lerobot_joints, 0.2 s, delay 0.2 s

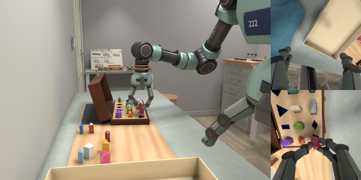R joints -5 40 114 41 -104 -157, 386 -376 83, 0 0 -100, -99 13 0, 9, tips 0 -15 145, 12 14 146, -12 7 146. L joints 0 47 130 68 -107 156, 363 281 189, 0 -26 -97, 50 -84 22, 126, tips 0 75 145, 12 -74 147, -12 -74 147. Torso joints 763. Base. Camera 566 505 348, -17 -96 -21, -99 17 0
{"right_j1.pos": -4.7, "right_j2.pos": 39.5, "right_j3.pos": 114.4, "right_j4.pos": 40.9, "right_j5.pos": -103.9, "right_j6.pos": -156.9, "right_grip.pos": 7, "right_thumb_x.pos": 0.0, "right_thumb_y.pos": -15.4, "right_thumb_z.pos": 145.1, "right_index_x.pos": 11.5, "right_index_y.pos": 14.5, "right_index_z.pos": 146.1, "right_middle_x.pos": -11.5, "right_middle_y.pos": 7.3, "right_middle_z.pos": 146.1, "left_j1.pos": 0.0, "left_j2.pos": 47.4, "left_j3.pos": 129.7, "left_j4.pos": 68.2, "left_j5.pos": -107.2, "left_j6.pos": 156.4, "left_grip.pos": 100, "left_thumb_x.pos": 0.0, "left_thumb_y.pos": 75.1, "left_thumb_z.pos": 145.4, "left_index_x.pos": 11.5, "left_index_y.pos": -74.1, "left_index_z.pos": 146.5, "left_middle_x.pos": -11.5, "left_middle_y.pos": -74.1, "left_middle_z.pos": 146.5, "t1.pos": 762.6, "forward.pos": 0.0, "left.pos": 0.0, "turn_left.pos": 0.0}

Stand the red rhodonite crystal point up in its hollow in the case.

{"right_j1.pos": -3.5, "right_j2.pos": 37.4, "right_j3.pos": 114.0, "right_j4.pos": 38.8, "right_j5.pos": -106.4, "right_j6.pos": -147.3, "right_grip.pos": 0, "right_thumb_x.pos": 0.0, "right_thumb_y.pos": -8.5, "right_thumb_z.pos": 142.7, "right_index_x.pos": 11.5, "right_index_y.pos": 6.7, "right_index_z.pos": 143.2, "right_middle_x.pos": -11.5, "right_middle_y.pos": 2.8, "right_middle_z.pos": 144.8, "left_j1.pos": 0.0, "left_j2.pos": 47.4, "left_j3.pos": 129.7, "left_j4.pos": 68.2, "left_j5.pos": -107.2, "left_j6.pos": 156.4, "left_grip.pos": 100, "left_thumb_x.pos": 0.0, "left_thumb_y.pos": 75.2, "left_thumb_z.pos": 145.4, "left_index_x.pos": 11.5, "left_index_y.pos": -74.1, "left_index_z.pos": 146.5, "left_middle_x.pos": -11.5, "left_middle_y.pos": -74.1, "left_middle_z.pos": 146.5, "t1.pos": 762.6, "forward.pos": 0.0, "left.pos": -0.1, "turn_left.pos": 0.0}
